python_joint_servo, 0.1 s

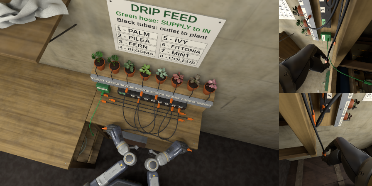R joints -8 10 -12 87 -79 -70 33, 531 -290 815, 15 -86 -49, 88 -11 47, 1, tips 15 37 124, 16 59 125, 7 45 63, -10 42 56, -22 42 51. L joints -14 19 -25 78 -76 -89 37, 529 194 815, 15 86 -49, -87 -12 -48, 0, tips 15 -36 124, 16 -59 125, 7 -44 63, -10 -42 56, -22 -41 51. Torso joints 497. Base. Camera 345 -47 1985, 36 9 -93, 25 -97 1
right.servo_j([-0.137, 0.178, -0.211, 1.522, -1.371, -1.228, 0.570])
right.gripper.move(0.001)
right.move_thumb(0.015, 0.037, 0.124)
right.move_index(0.016, 0.059, 0.125)
right.move_middle(0.007, 0.045, 0.063)
right.move_ring(-0.010, 0.042, 0.056)
right.move_little(-0.022, 0.042, 0.051)
left.servo_j([-0.245, 0.330, -0.439, 1.363, -1.324, -1.548, 0.654])
left.gripper.move(0.000)
left.move_thumb(0.015, -0.036, 0.124)
left.move_index(0.016, -0.059, 0.125)
left.move_middle(0.007, -0.044, 0.063)
left.move_ring(-0.010, -0.042, 0.056)
left.move_little(-0.022, -0.041, 0.051)
torso.move(0.497)
base.move(0.000, 0.000, 0.000)

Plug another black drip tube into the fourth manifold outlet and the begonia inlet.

right.servo_j([-0.130, 0.157, -0.210, 1.559, -1.358, -1.200, 0.536])
right.gripper.move(0.000)
right.move_thumb(0.016, 0.050, 0.119)
right.move_index(0.018, 0.045, 0.119)
right.move_ring(-0.011, 0.042, 0.056)
left.servo_j([-0.243, 0.317, -0.443, 1.388, -1.326, -1.537, 0.640])
left.move_thumb(0.016, -0.051, 0.119)
left.move_index(0.019, -0.044, 0.119)
left.move_middle(0.007, -0.044, 0.062)
left.move_little(-0.021, -0.041, 0.051)
